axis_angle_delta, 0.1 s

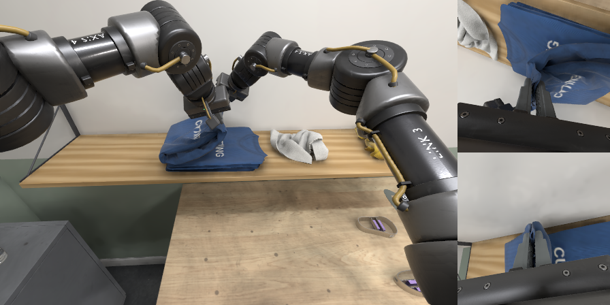R 831 -210 666, 73 24 -64, -8 -90 -43, 7. L 642 -148 668, 49 -39 -78, 32 91 -25, 9. Base. Head -17 34. Camera 135 -27 906, 79 -24 -57, -29 -96 0

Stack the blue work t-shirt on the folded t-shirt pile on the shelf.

right position: 0.7 2.6 0.0; rotation: -0.04 -0.02 1.00 1.8; gripper: 0.4
left position: 0.4 2.1 0.0; rotation: -0.13 0.05 0.99 1.7; gripper: 0.5
base: 0.0 0.0 -1.9
head: 0.1 0.1
